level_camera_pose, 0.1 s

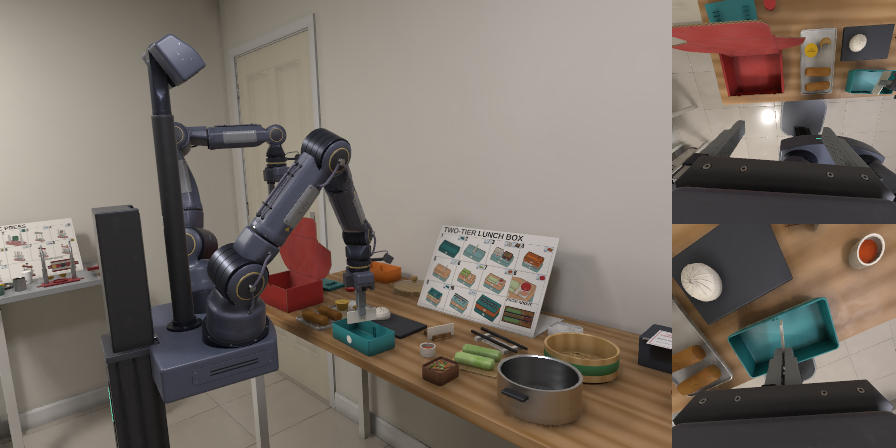R 48 461 1280, 0 100 0, 29 0 -96, 2. L -198 172 1557, 0 100 0, 50 0 -86, 110. Base. Camera 559, -1 16 99, 100 5 0
R512615570500600500529500404002 L451543639500600500550500414110 B500500500

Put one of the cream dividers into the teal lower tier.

R512618570500600500530500405000
